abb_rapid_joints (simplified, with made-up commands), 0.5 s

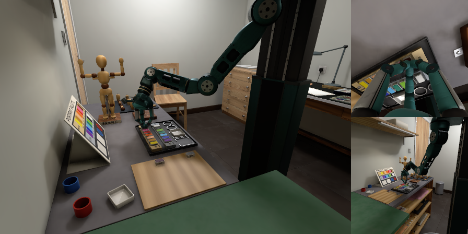R joints 45 29 76 36 -86 118, 471 -296 838, 0 -1 -100, -94 -35 0, 0, tips 0 -6 153, 7 4 152, -7 4 152. Torso joints 685. Base. Camera 796 501 1215, -50 -78 -37, -84 54 -1
MoveAbsJ [44.6,28.6,76.0,35.7,-85.6,118.4], v10, fine, tool0;
g_MoveTo 0.0;
Set_thumb [0.0,-5.6,152.6];
Set_index [7.1,4.1,152.1];
Set_middle [-7.1,4.1,152.5];
Set_torso [684.8];
Set_base [0.0,0.0,0.0];

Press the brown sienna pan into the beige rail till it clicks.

MoveAbsJ [44.5,29.3,69.9,35.8,-81.6,115.7], v50, fine, tool0;
Set_thumb [0.0,4.1,147.8];
Set_index [-4.2,-2.5,145.6];
Set_middle [5.9,-2.9,145.5];
Set_torso [684.0];
